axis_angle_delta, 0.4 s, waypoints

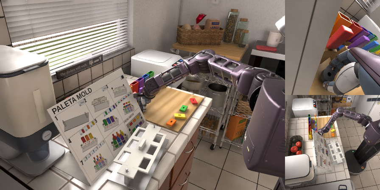R 544 -385 29, 0 1 -100, 50 -87 0, 19, tips 12 22 104, 21 56 105, 5 52 105, -8 34 50, -17 33 46. Base. Camera 292 556 643, 23 -85 -48, -96 -28 3

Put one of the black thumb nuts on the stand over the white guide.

position: -0.6 1.4 6.7; rotation: -0.03 -0.03 1.00 8.6; gripper: 0.4; thumb: 0.3 1.8 -0.5; index: -0.3 -1.2 -0.3; middle: 0.0 -0.6 -0.2; ring: 0.0 0.1 -0.2; little: 0.0 0.1 -0.2
base: 0.0 0.0 0.0
